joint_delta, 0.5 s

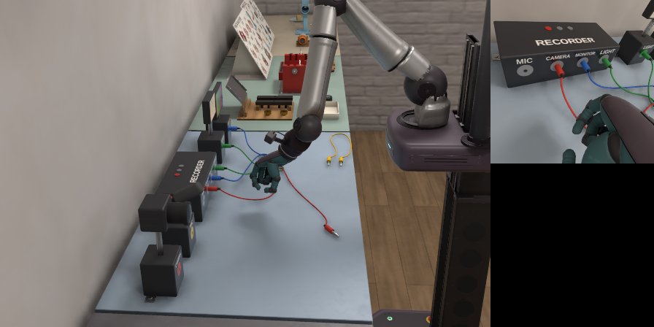R joints 4 48 31 119 66 -42 -8, 507 133 65, 17 31 -93, 71 -70 -11, 11, tips 18 28 107, 17 66 108, 6 44 74, -10 40 66, -21 39 60. Torso joints 804. Base. Camera 358 1635 864, 12 -90 -42, -99 -11 -4

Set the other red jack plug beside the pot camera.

R597494534616112570493500t500500500i500500500m500500500r500500500l500500500 T499
